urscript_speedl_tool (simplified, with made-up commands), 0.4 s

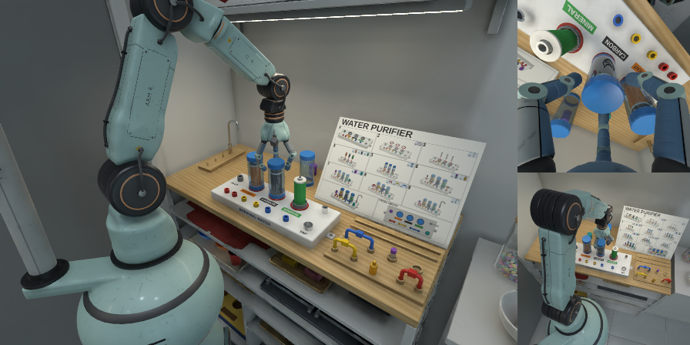R 33 428 839, 0 100 1, -83 0 55, 68, tips 0 -42 146, 36 21 146, -36 21 146. Base. Camera 591, -3 48 88, 100 5 0

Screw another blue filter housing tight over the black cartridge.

speedl(in_tool([0.000, 0.000, 0.000, 0.00, 0.00, 0.10]), a=5)
rq_move(155)
set_thumb([0.000, 0.014, 0.000])
set_index([-0.012, -0.007, 0.000])
set_middle([0.011, -0.007, 0.000])
set_base([0.000, 0.000, 0.000])
